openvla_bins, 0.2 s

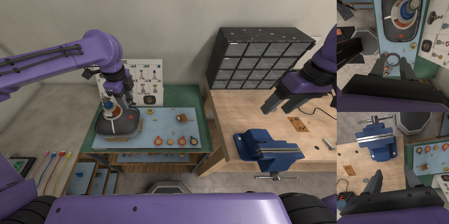R 344 -11 383, 0 58 81, -100 4 -3, 60. L -166 -44 485, 1 58 81, 20 -80 57, 42. Base. Camera 1403, 0 -59 -81

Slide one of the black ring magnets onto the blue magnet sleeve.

128 128 128 128 128 128 162 99 114 126 128 164 178 86 128 128 128
